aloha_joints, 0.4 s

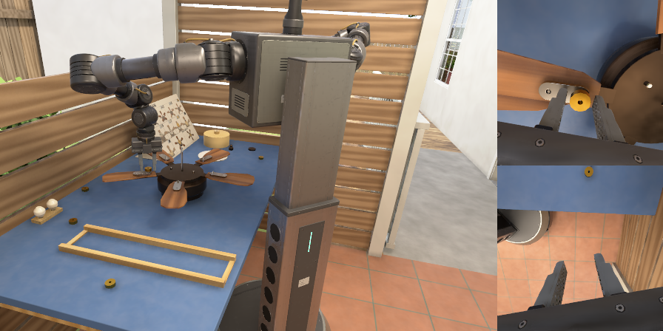R joints 114 52 -120 125 -73 6 97, 426 -350 1067, 0 0 -100, 90 -45 0, 40. L joints 74 65 -106 119 -66 -20 130, 359 411 888, 0 0 -100, -18 -98 0, 37. Torso joints 841. Base. Camera -896 661 1436, 80 -45 -39, -47 -88 6
[1.290, 1.141, -1.841, 2.071, -1.152, -0.350, 2.264, 0.34, 1.989, 0.914, -2.095, 2.188, -1.274, 0.097, 1.685, 0.36, 0.841, 0.000, 0.000, 0.000]

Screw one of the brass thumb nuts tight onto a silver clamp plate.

[1.296, 1.141, -1.843, 2.077, -1.156, -0.350, 2.431, 0.14, 1.993, 0.914, -2.094, 2.190, -1.277, 0.102, 1.686, 0.36, 0.839, 0.000, 0.000, 0.000]
